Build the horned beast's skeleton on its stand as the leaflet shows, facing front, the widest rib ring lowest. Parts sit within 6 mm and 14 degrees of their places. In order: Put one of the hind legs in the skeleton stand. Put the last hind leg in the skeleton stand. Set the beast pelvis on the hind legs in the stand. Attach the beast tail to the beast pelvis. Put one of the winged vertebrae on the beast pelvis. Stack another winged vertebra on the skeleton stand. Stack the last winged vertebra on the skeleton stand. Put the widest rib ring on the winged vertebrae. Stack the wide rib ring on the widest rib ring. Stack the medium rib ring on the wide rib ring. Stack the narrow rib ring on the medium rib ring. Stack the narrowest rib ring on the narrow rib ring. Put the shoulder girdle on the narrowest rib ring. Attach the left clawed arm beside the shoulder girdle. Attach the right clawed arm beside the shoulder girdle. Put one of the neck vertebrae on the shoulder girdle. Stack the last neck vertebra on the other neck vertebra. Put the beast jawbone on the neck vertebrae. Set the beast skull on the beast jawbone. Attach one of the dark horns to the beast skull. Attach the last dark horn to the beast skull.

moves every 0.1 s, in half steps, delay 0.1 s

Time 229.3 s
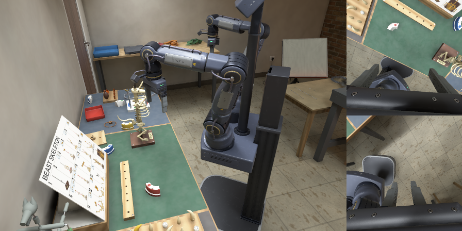C531 R559619634499600501529500596028e614569578 L476619466501600500441500581110e550573447

hold
hold
hold
hold
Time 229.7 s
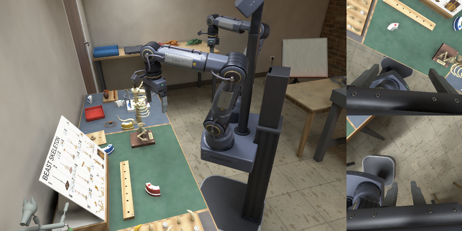C531 R559619634499600501529500596028e614569578 L476619466501600500441500581110e550573447

done
